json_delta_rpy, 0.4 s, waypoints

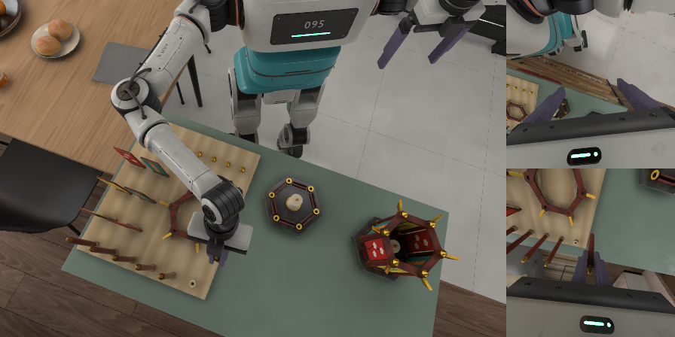R 638 -304 1007, 32 -14 -94, 40 92 1, 15. L 241 236 1183, 0 0 -100, 0 100 0, 128. Base. Camera 674 -260 1772, -32 10 -94, 16 99 5

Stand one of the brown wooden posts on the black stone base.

{"right": {"position": {"x": -69.5, "y": 124.4, "z": 33.3}, "rotation": {"roll": 0.2, "pitch": 0.4, "yaw": 0.0}, "grip": 0.00}, "left": {"position": {"x": 0.1, "y": 0.1, "z": 0.0}}}
